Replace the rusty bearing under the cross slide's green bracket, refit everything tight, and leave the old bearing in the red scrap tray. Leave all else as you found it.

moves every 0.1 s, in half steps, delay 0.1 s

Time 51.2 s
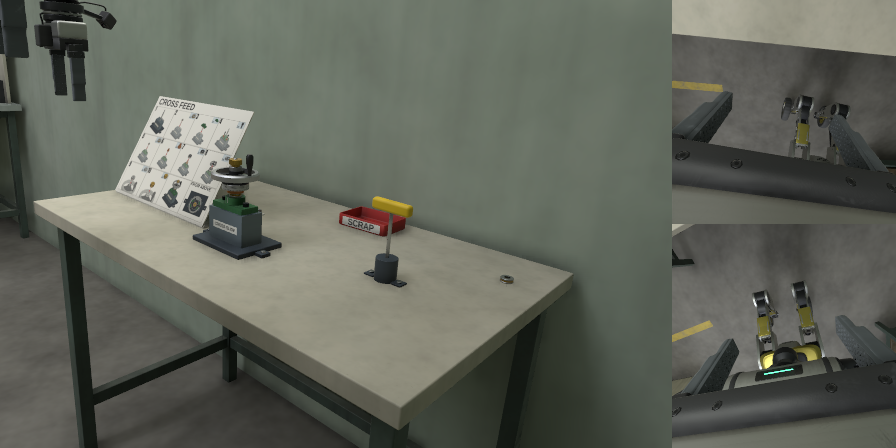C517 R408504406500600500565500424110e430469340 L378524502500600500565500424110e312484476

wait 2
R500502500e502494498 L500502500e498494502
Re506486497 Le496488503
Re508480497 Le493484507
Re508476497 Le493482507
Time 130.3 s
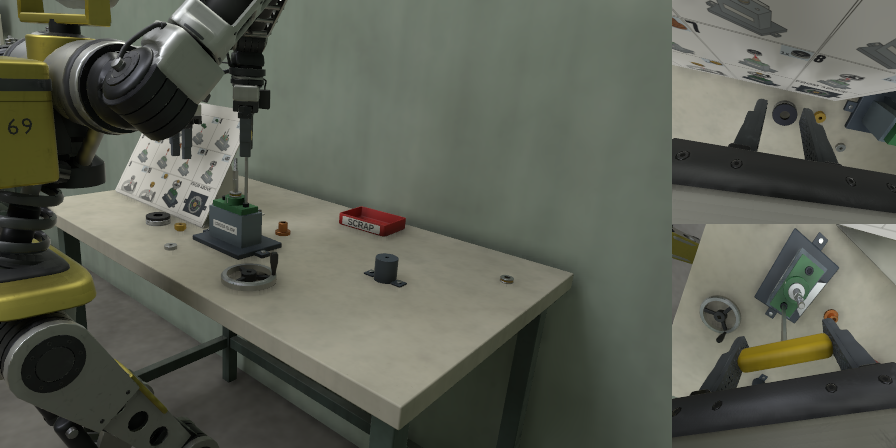C517 R458546513500600500470500595083e484460453 L410561566500600500575500434038e338504566

R502506500500394500500
R502506500500394500500
R502506500500396500500e528528502
R502506500502396500500
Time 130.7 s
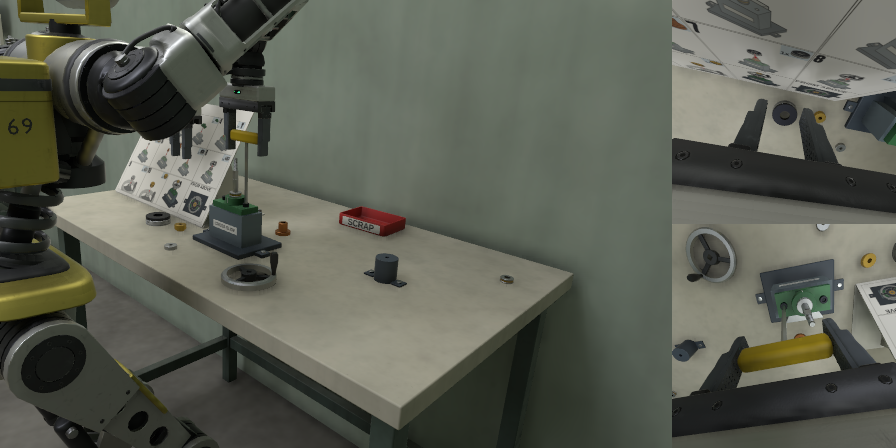C517 R458546513500600499411500546083e491466454 L410561566500600500575500434038e338504566

R502506500502396500500
R504506501500396500500
R504506501500394500500e522528503
R504506501502394500500
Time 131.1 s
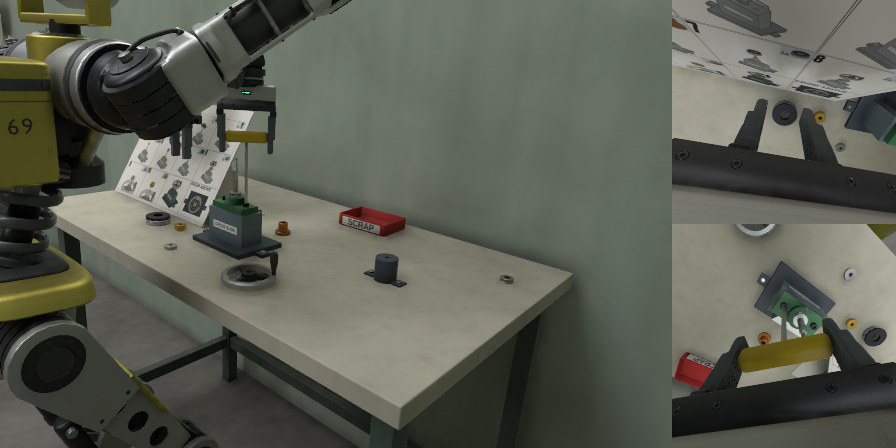C517 R458546513500600500405500470083e497473454 L410561566500600500575500434038e338504566

R502506500502396500500
R502506502500396498500
R502506502500396500500e514524504
R504506502502396500500
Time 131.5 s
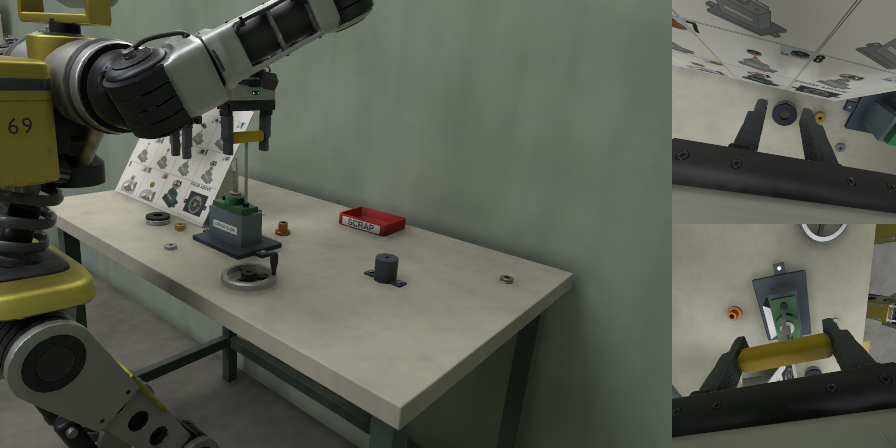C517 R458546513500600500454500411083e500478455 L410561566500600500575500434038e338504566

R502506502502396500500
R502506502502394500500
R502506502500394500500e510524503
R502506502500396500500
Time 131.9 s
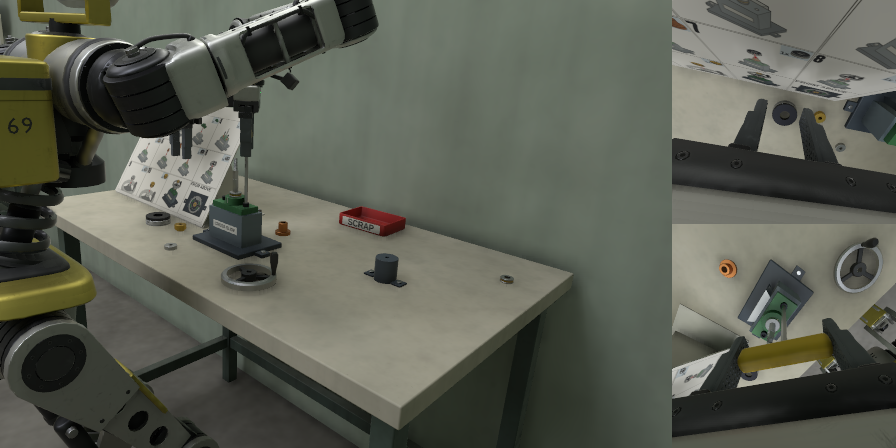C517 R459546513500600500530500405083e503483456 L410561566500600500575500434038e338504566

R502506502502396500500
R502506502502396500500e510522501
R500506502500396500500
R500506502500396500500
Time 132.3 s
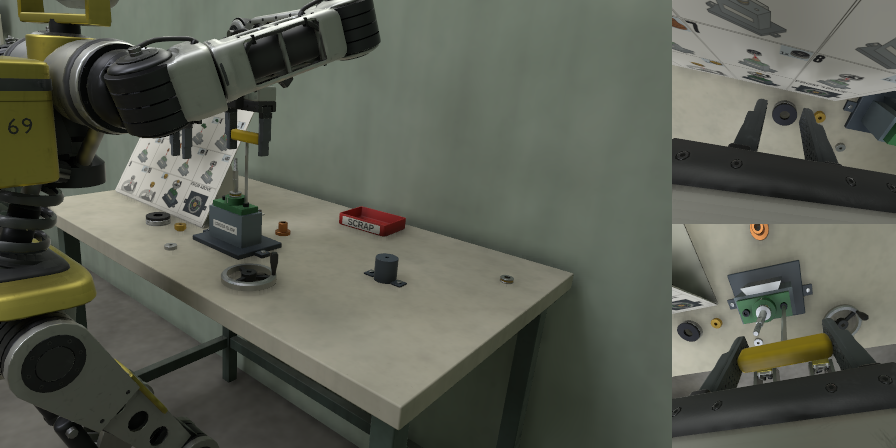C517 R458546513500600500588500453083e504488457 L410561566500600500575500434038e338504566

R500506500500394500500
R500506500500404502500e506518501
R502504500500452502500
R500500500500500500500
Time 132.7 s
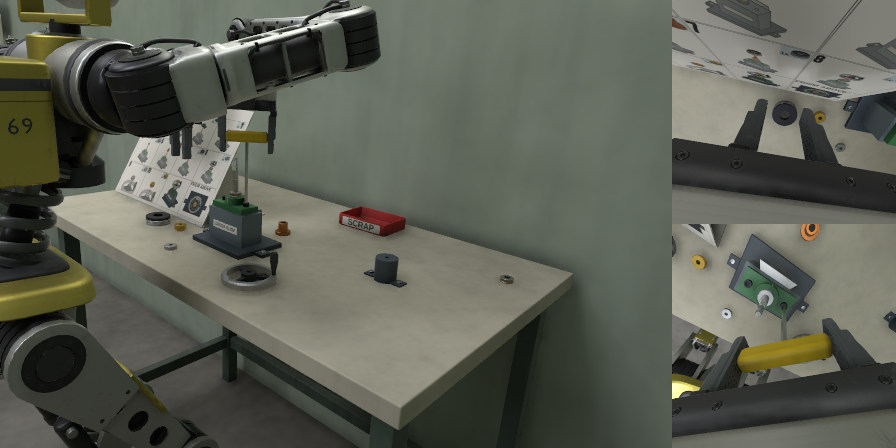C517 R458546513500600500599500512083e505491458 L410561566500600500575500434038e338504566

R500488500500512500500
R500478500500514500500
R500480500500548500500
R502492500500586500500
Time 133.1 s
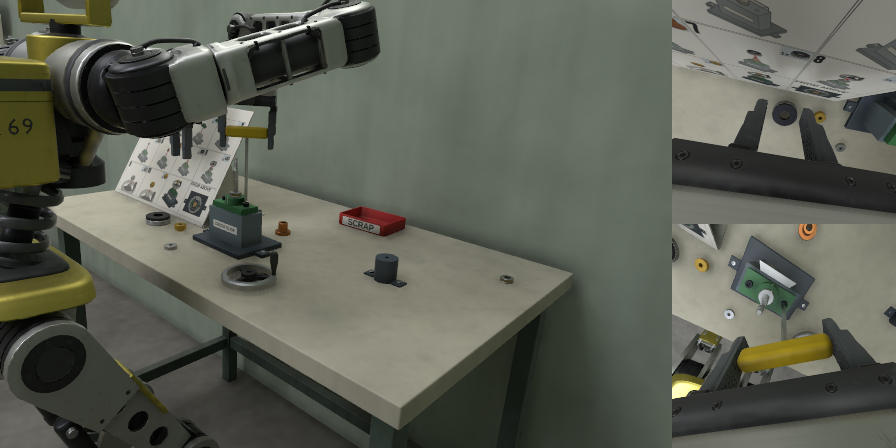C517 R458542513500600500600500491083e504489457 L410561566500600500575500434038e338504566

R502500500500602500500e495476491
R502500500502604500500
R500498498502606500500
R500500498500606502500e493476493
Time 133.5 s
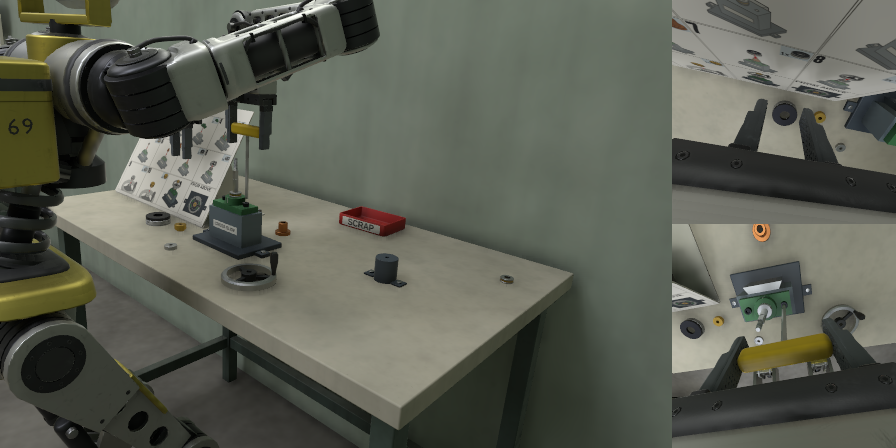C517 R459542513500600501564500423083e503484456 L410561566500600500575500434038e338504566

R500500500500606500500
R498500500500606500500
R498500500500606500500
R500498498500606500500e487472494
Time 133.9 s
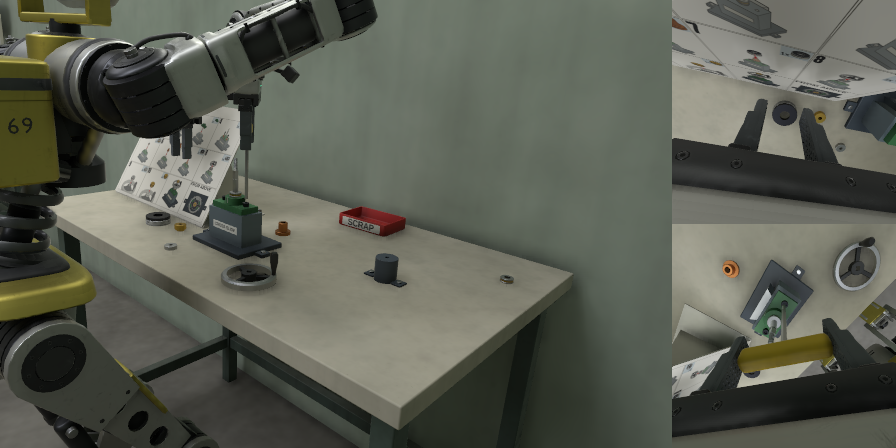C517 R459542513500600500489500401083e501479455 L410561566500600500575500434038e338504566

R500498500500606500500
R500500500500606500500e483470494
R500500500500606500500
R500500500500606500500
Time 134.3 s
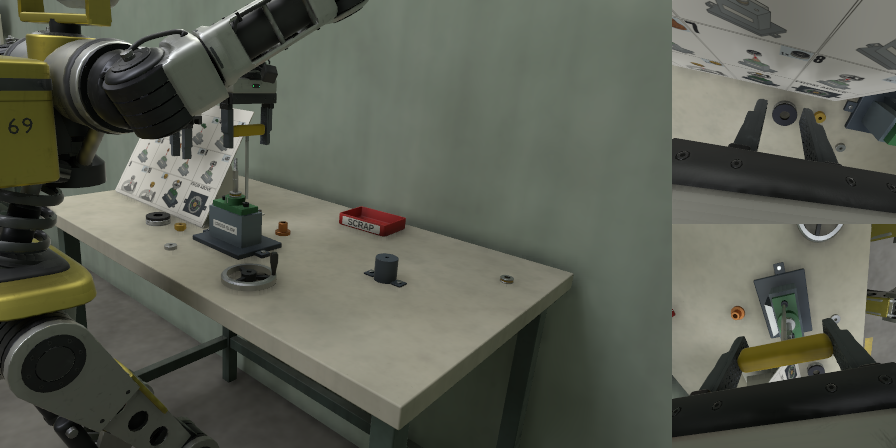C517 R459542513500600500421500439083e497473454 L410561566500600500575500434038e338504566

R498500500500606500500e478468495
R498500500500606500500
R500498500500606500500
R500500500500606500500
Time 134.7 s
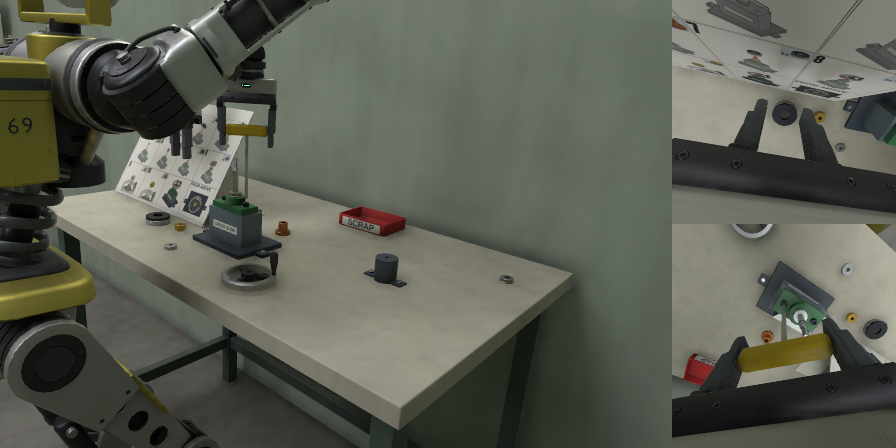C517 R458542513500600500401500515083e493466453 L410561566500600500575500434038e338504566

R500500500500606500500e466466496
R500498500500606500500
R500498500500606498500
R500500500500606500500
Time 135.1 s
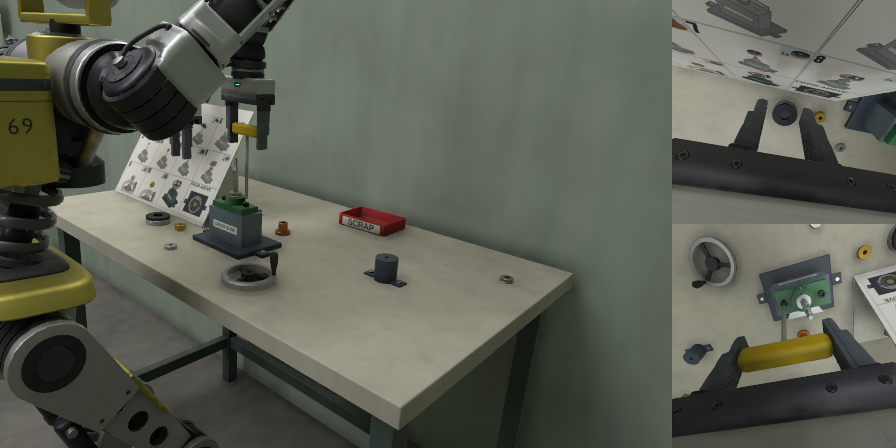C517 R458542513500600500442500582083e485459452 L410561566500600500575500434038e338504566

R498500500500606500500
R500500500500606500500
R500498502500606500500e472482500
R500498502500598500500e494496501
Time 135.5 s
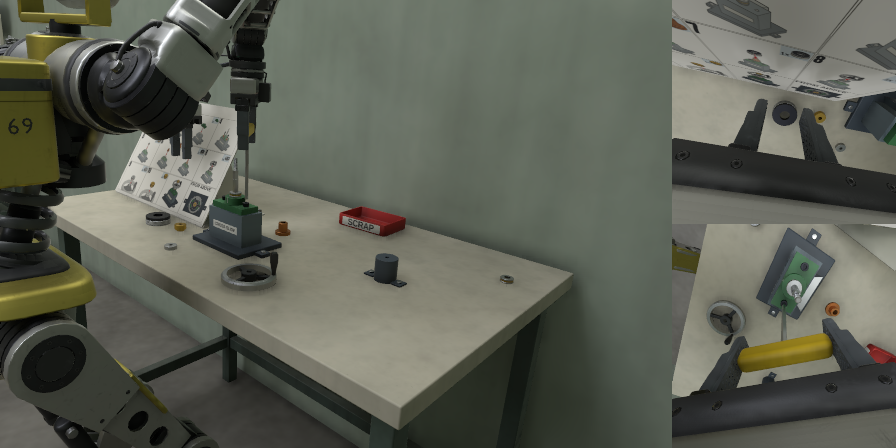C517 R458542513500600500519500598083e478454452 L410561566500600500575500434038e338504566

R500500500500560500500
R500500500500520500500
hold
R500500500500500500500
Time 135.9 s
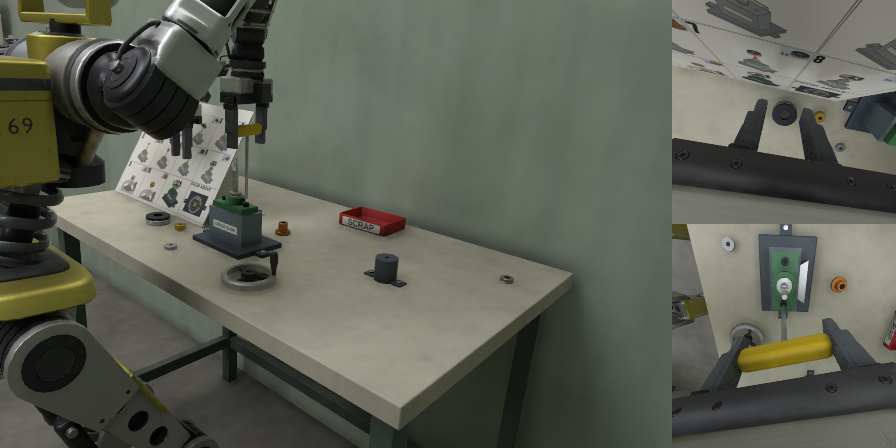C517 R458542513500600500545500590083e477454452 L410561566500600500575500434038e338504566

hold
R500506500
R500514500
R498518500
R498518500
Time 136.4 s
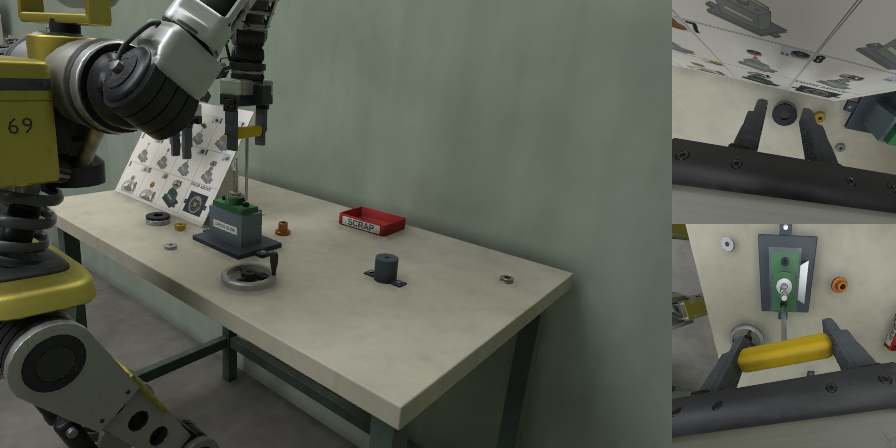C517 R458544513500600500545500589083e477454453 L410561566500600500575500434038e338504566

R500512500
hold
hold
R500506500500456502500
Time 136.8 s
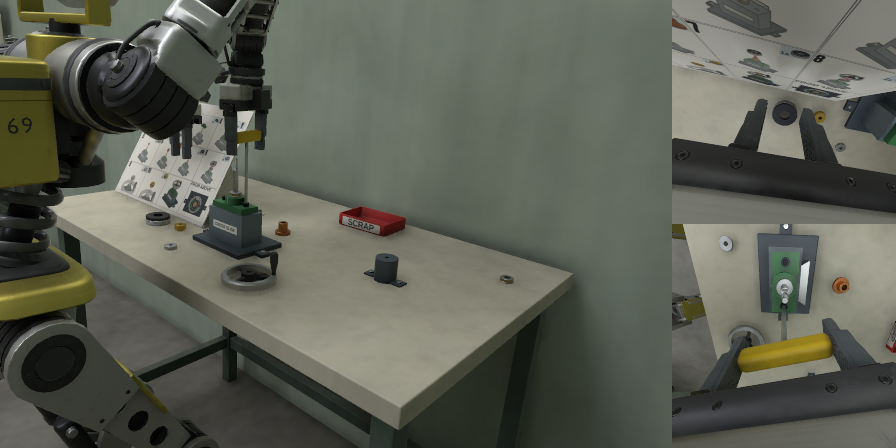C517 R458546513500600500545500589083e477455453 L410561566500600500575500434038e338504566

R500506500500410502500
R500506498500392502500
R500506498500390500500
R500506498500390500500
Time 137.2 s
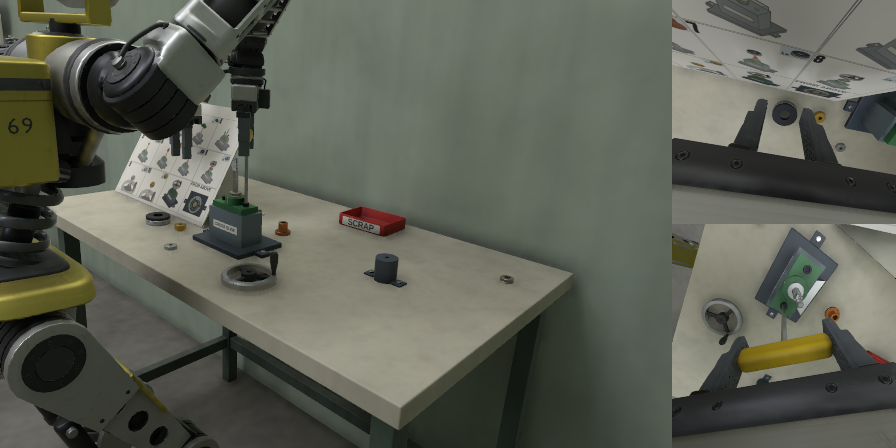C517 R458546513501600500473500596083e486461453 L410561566500600500575500434038e338504566

R502506500500390500500
R502506500498390502500
R502506500500390500500
R502506500500390500500
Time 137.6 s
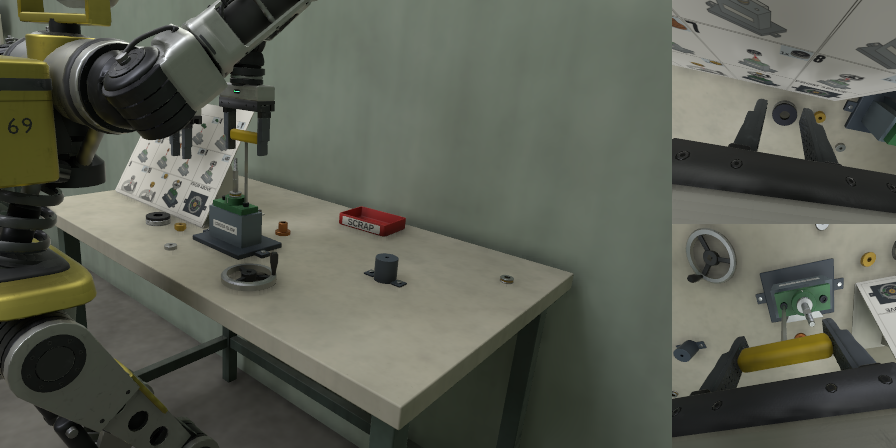C517 R458545513501600500411501546083e493468454 L410561566500600500575500434038e338504566

R502506500500390500500e524530503
R502506500500390500500
R502506500500390500500
R504506501500390502500
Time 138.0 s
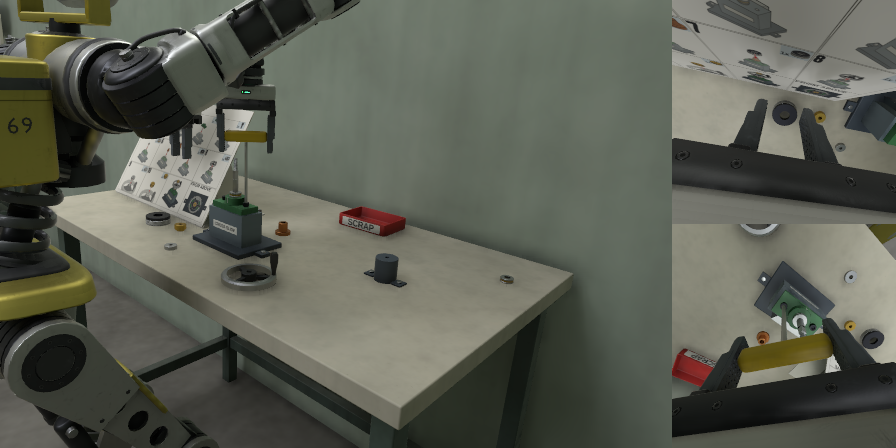C517 R458545512501600500406501466083e498475455 L410561566500600500575500434038e338504566

R504506501500390502500e516528502
R502506500500390500500
R502506502500390500500
R502506502500390500500
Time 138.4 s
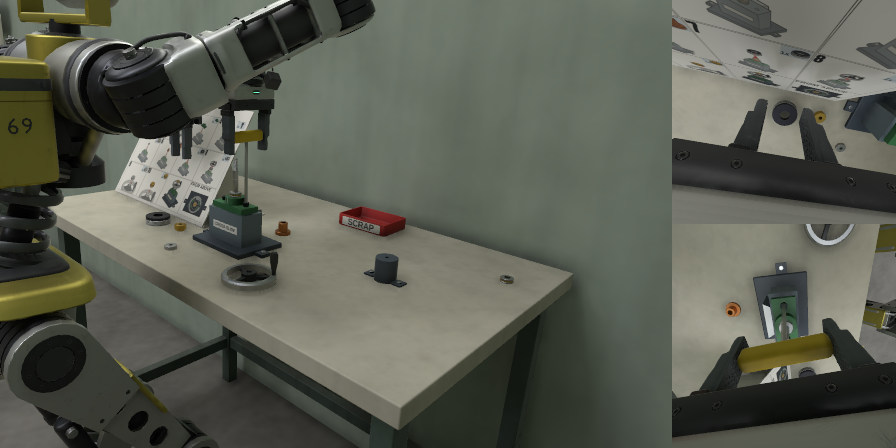C517 R458545513501600500461500408083e501481456 L410561566500600500575500434038e338504566

R502506502502390500500e512524504
R502506502502390500500
R502506502500390500500
R502506502500390502500
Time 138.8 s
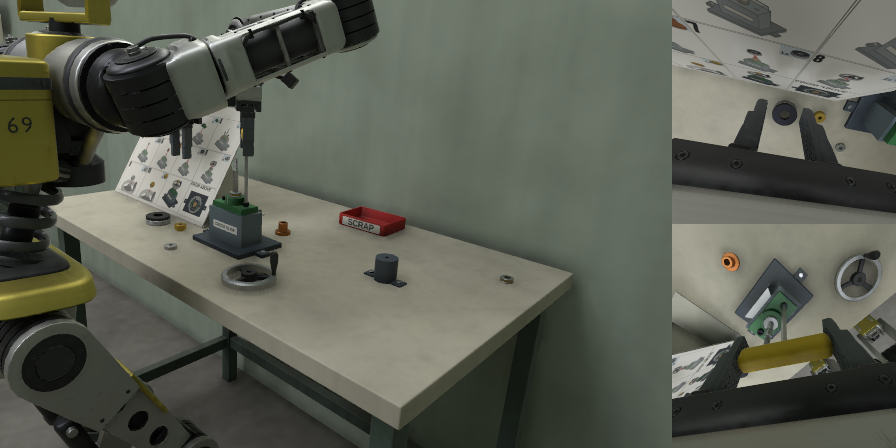C517 R458545513501600500542500409083e503486457 L410561566500600500575500434038e338504566

R500506502500390502500e508522501
R500506500502392502500
R500506500500390500500
R500506502500390500500
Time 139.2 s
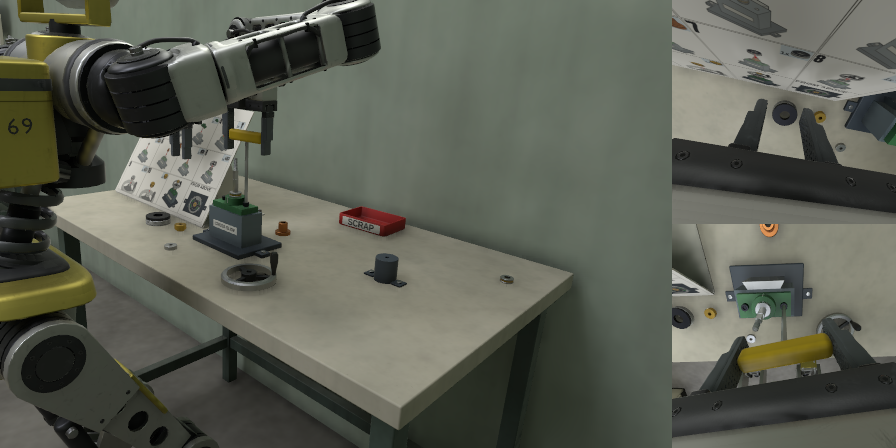C517 R458545513500600500595500468083e505490457 L410561566500600500575500434038e338504566

R500506502500400502500
R500504500500448502500e502506500
R500500500500498502500
R500488500500512500500
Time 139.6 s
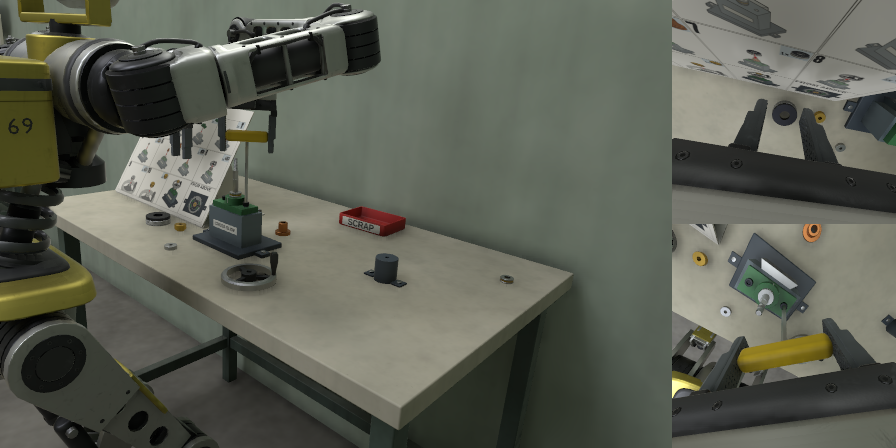C517 R458545513500600500600500508083e505492458 L410561566500600500575500434038e338504566

R500476500500516500500
R500480500500548500500
R500494500500584500500
R500500500500602500500
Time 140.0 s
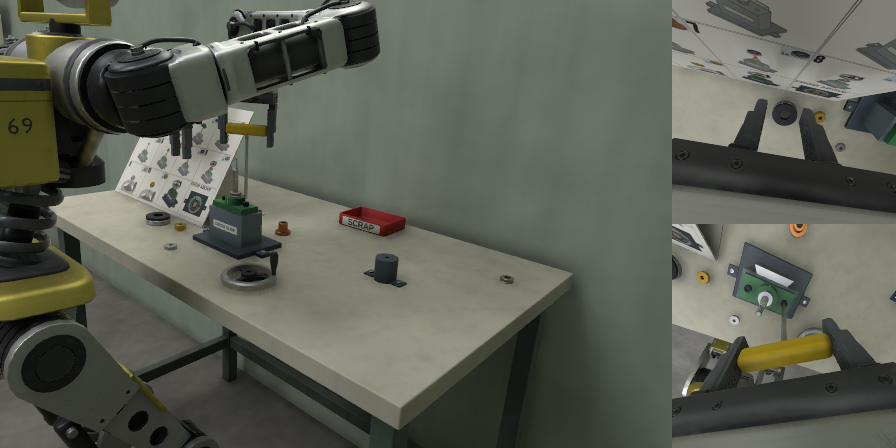C517 R458542513500600500596500472083e504489457 L410561566500600500575500434038e338504566

R500500500500606500500e495476491
R500500498500606500500
R500498500502606500500
R500498500502606500500e493474491
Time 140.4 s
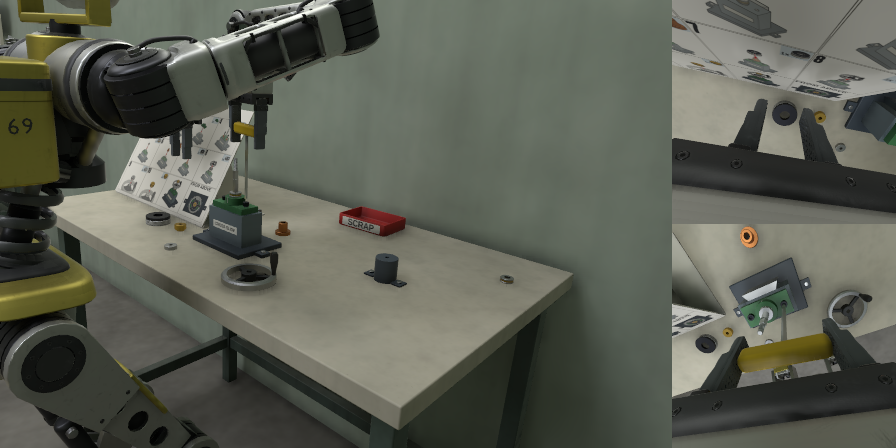C517 R458542513500600500547500412083e503484456 L410561566500600500575500434038e338504566

R502500498500606500500
R500500498500606500500
R500500500500606500500e489474495
R500500500500606500500
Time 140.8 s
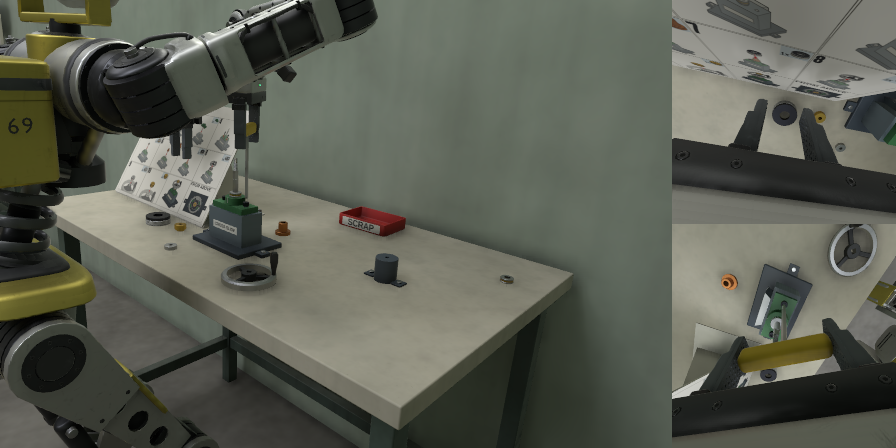C517 R459542513500600500469500405083e501479455 L410561566500600500575500434038e338504566

R500500500500606500500
R498500500500606500500e483470494
R498498500500606500500
R500498500500606500500
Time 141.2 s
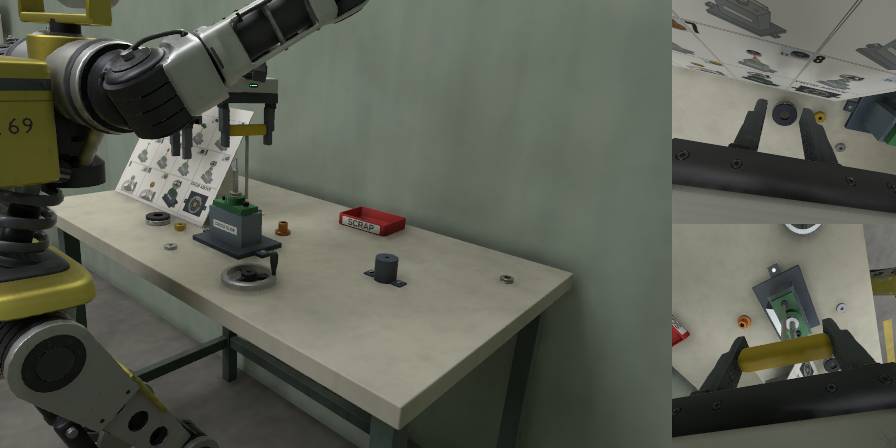C517 R458542513500600500410500457083e497473454 L410561566500600500575500434038e338504566

R500500500500606500500
R500500500500606500500e476468495
R498500500500606500500
R498498500500606498500
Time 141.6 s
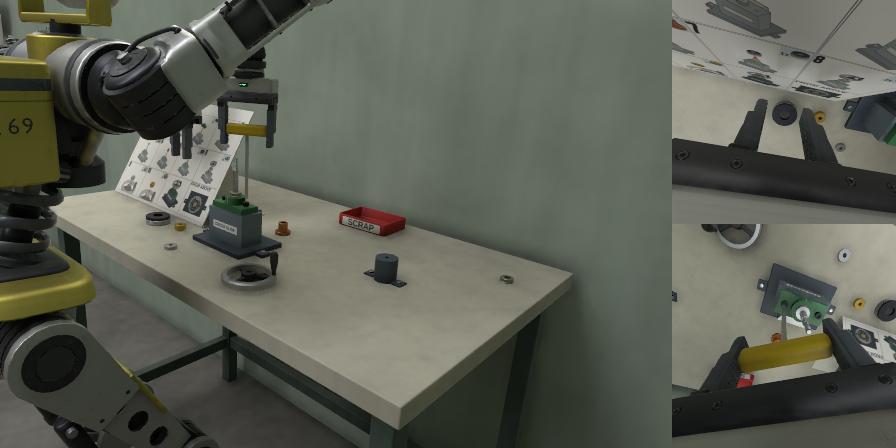C517 R458542513500600500407500535083e492466453 L410561566500600500575500434038e338504566

R500500500500606498500
R500500502500606500500e466466496
R500500500500606500500
R500498500500606500500
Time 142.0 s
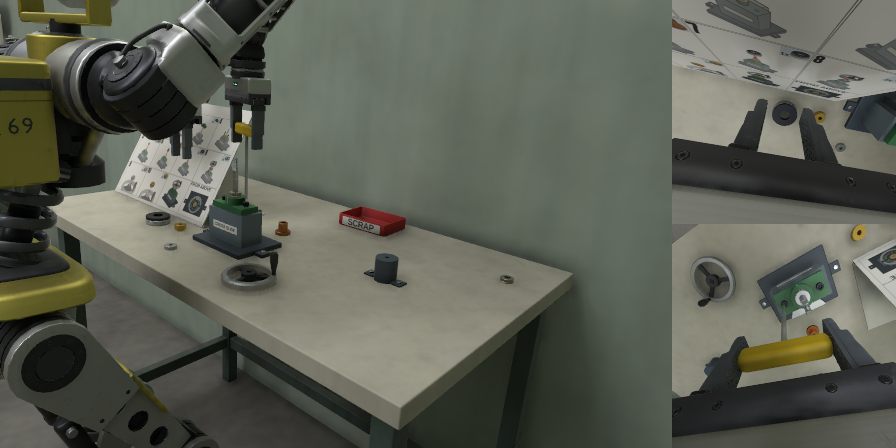C517 R458542513500600499461501592083e485459452 L410561566500600500575500434038e338504566

R500498500500604500500
R500500502500604500500
R500500502500598500500e472482498
R500498500500562500500e492494499
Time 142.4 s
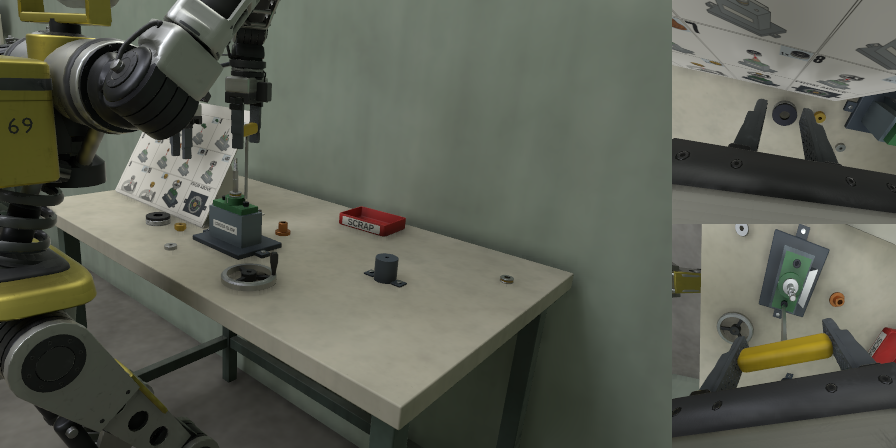C517 R458542513500600500537500593083e478454452 L410561566500600500575500434038e338504566

R502498500500522500500
R500500500
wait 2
R500500500500500500500
R500504500
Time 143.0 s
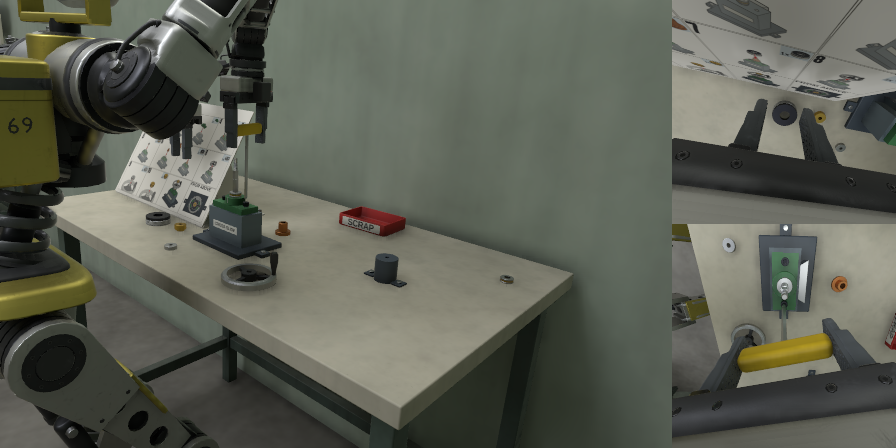C517 R458542513500600500546500589083e478454452 L410561566500600500575500434038e338504566

R502510500
R502516498
R500518498
R498514500
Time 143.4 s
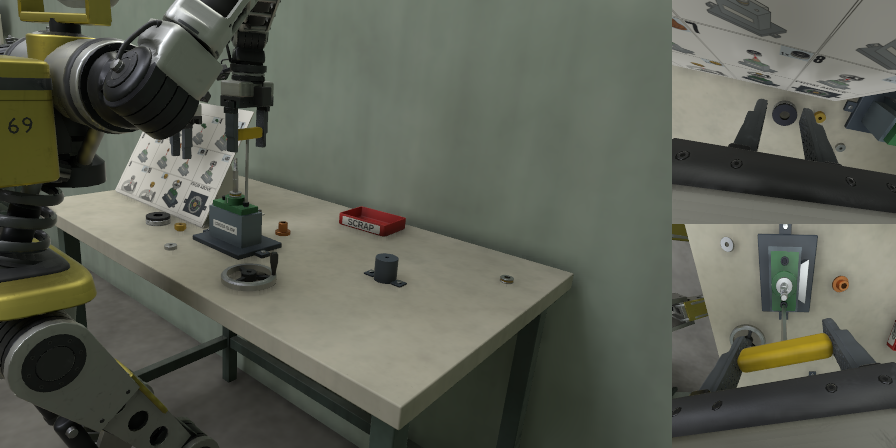C517 R458545513499600500546500589083e478455453 L410561566500600500575500434038e338504566

R500508500
hold
hold
R500506500500454500500
R500506500500408500500
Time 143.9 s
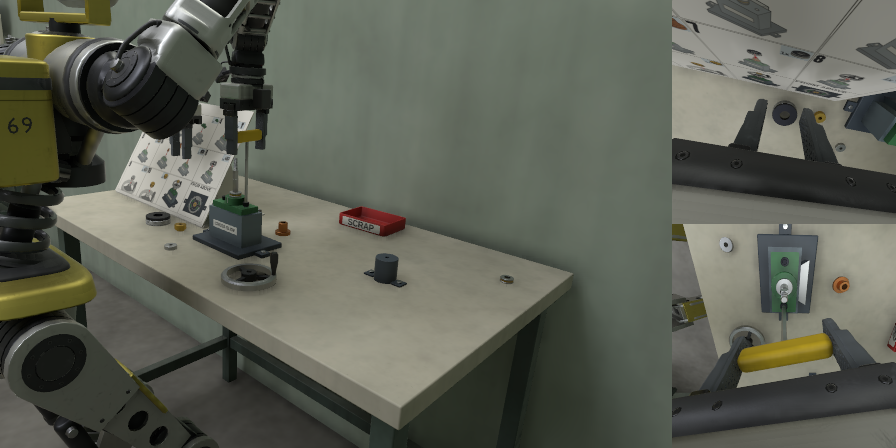C517 R458545513500600500542500591083e480456453 L410561566500600500575500434038e338504566

R502506498500392500500
R502506498500392502500
R502506498500390500500
R502506500500390500500
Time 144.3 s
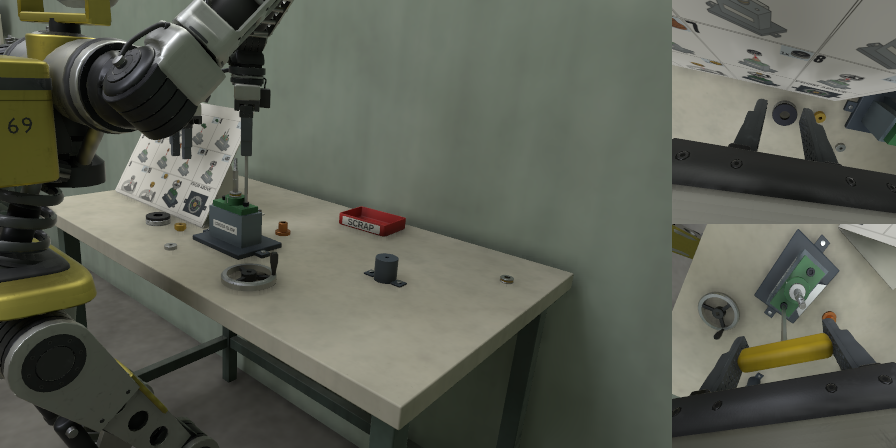C517 R458545513500600500464500593083e489463453 L410561566500600500575500434038e338504566

R502506500500390500500
R502506500500390500500
R502506500500390500500e524530503
R502506500500390500500
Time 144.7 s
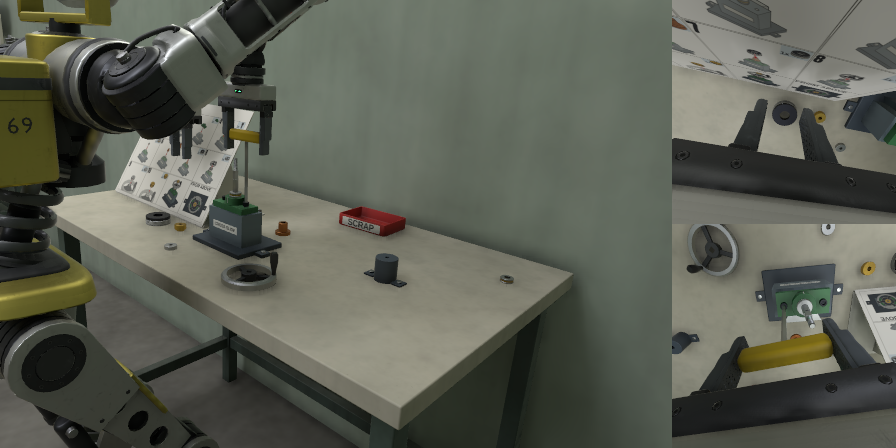C517 R458545513500600500407500537083e495470454 L410561566500600500575500434038e338504566

R502506500500390500500
R504506501500390500500
R504506501500390500500e518528502
R502506500500390500500
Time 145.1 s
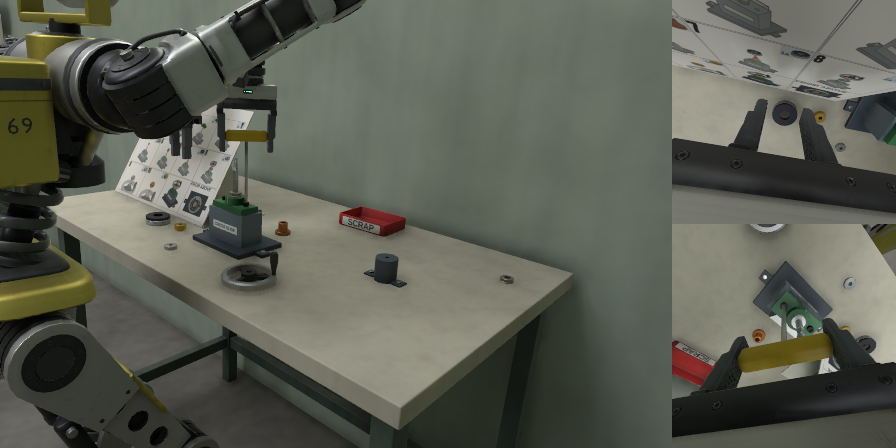C517 R458545513500600500410500457083e499476455 L410561566500600500575500434038e338504566

R502506500500390500500
R502506500500390500500
R502506500500390502500e514526502
R502506502500390502500
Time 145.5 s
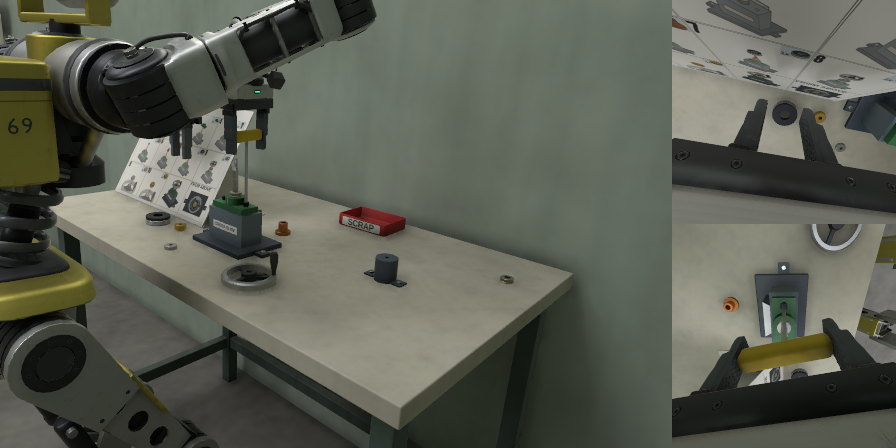C517 R458545513500600500470500404083e502482456 L410561566500600500575500434038e338504566

R502506502500390500500
R502506502500390500500
R502506500500390502500e508522503
R502506500500390502500
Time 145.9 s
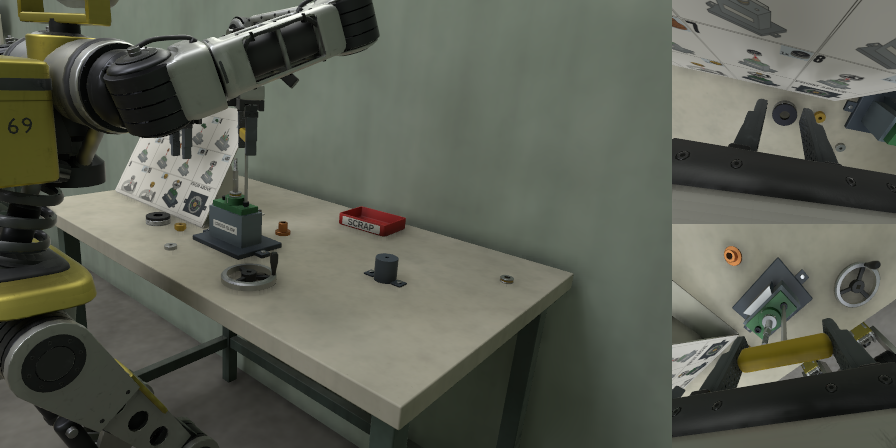C517 R458545513500600500550500413083e504487457 L410561566500600500575500434038e338504566

R500506500500390500500
R500506500500390500500
R500506500500390500500e506520503
R500506500500400502500
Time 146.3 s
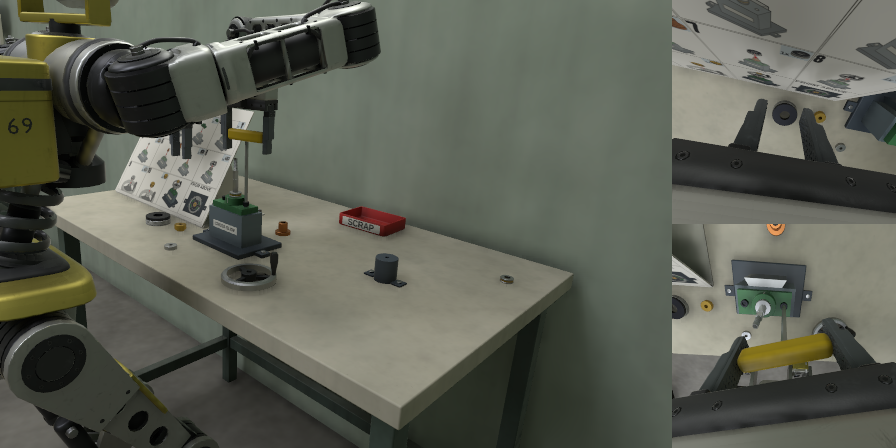C517 R458545513500600500598500478083e505491458 L410561566500600500575500434038e338504566

R500504500
R500500500500496500500
R500488500500512500500
R500476500500516500500
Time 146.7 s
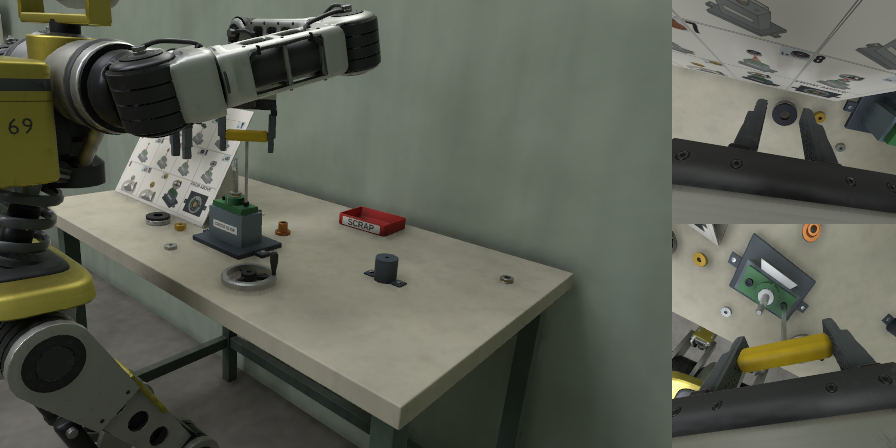C517 R458545513500600500600500507083e505492458 L410561566500600500575500434038e338504566

R502480500500548502500
R502492500500586500500e495478495
R502500500500602500500e495476493
R498500500500604500500
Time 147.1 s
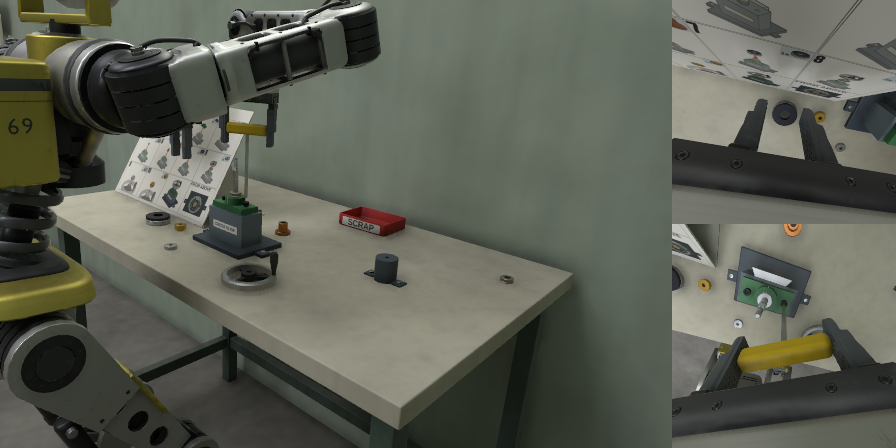C517 R459542513500600500593500462083e504488457 L410561566500600500575500434038e338504566

R500500498500606500500
R500500500500606500500e493474493
R500500500500606500500
R500498500500606500500
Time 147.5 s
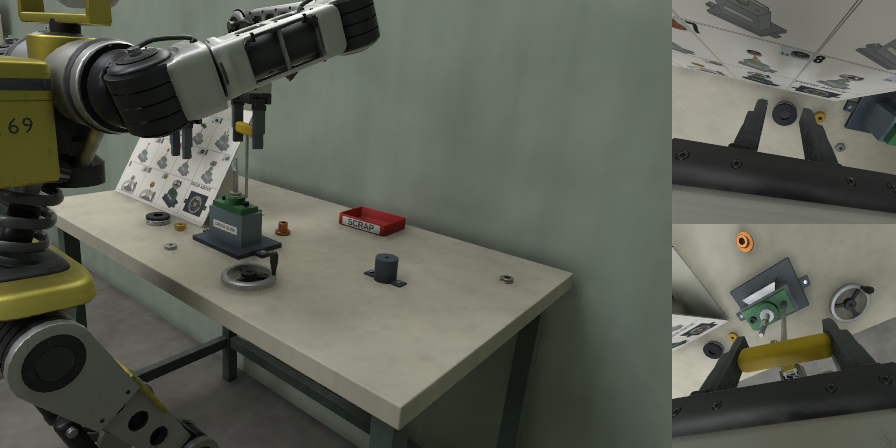C517 R459542513500600500538500407083e502483456 L410561566500600500575500434038e338504566

R500500500500606500500
R500500500500606500500e487472492
R500500500502606500500
R500498500502606500500
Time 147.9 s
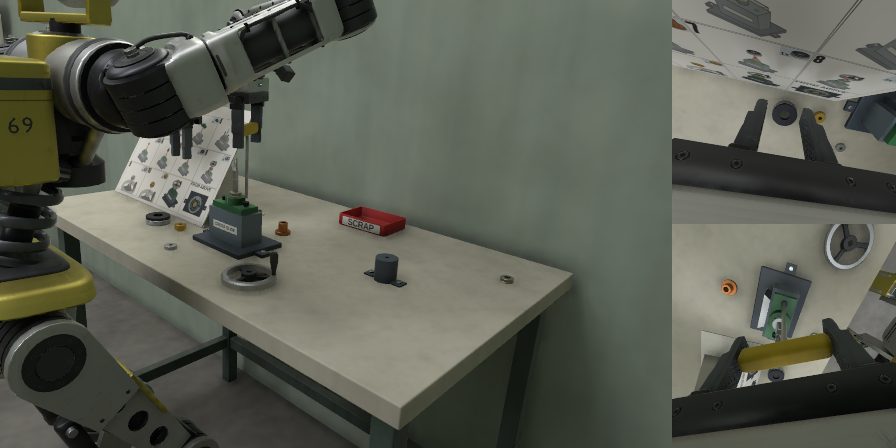C517 R459542513500600500459500409083e500477454 L410561566500600500575500434038e338504566

R500500498500606500500
R500500500500606500500e480468495
R498500500500606500500
R498498500500606500500
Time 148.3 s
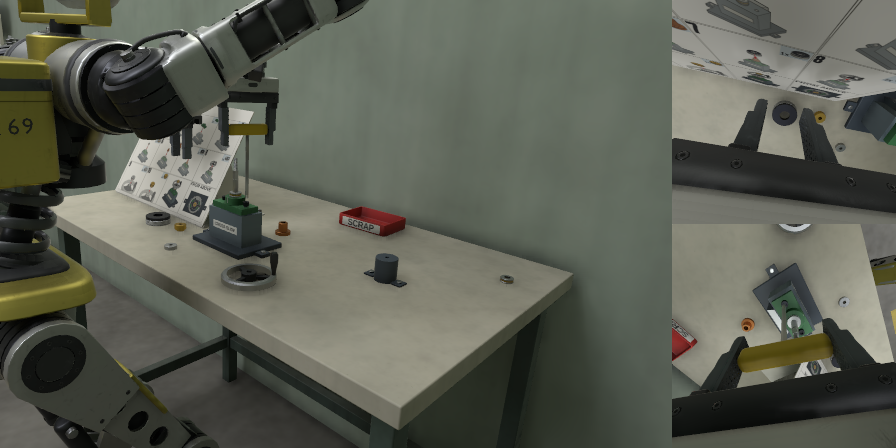C517 R459542513500600500406500466083e496471453 L410561566500600500575500434038e338504566

R500500500500606500500
R500500500500606500500e472466496
R500498500500606500500
R498498500500606500500
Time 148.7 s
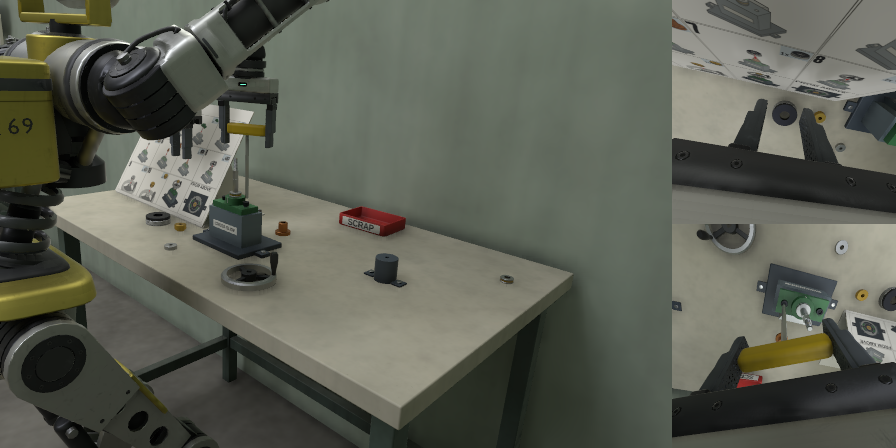C517 R458542513500600500410500544083e491464452 L410561566500600500575500434038e338504566

R500500500500606500500
R500500500500606500500
R500498500500606500500e460468497
R500498500500606500500
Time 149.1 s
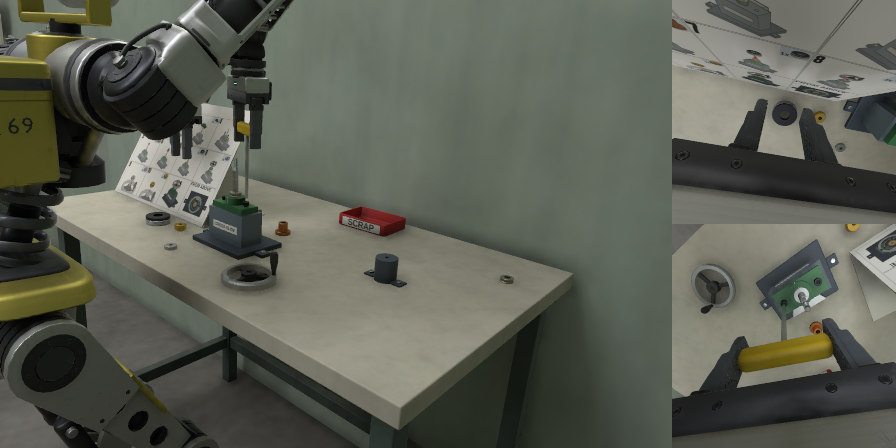C517 R458542513500600500470500595083e484458452 L410561566500600500575500434038e338504566

R500500502500606500500
R500500502500598500500e476484501
R500498500500560500500
R500500500500522500500
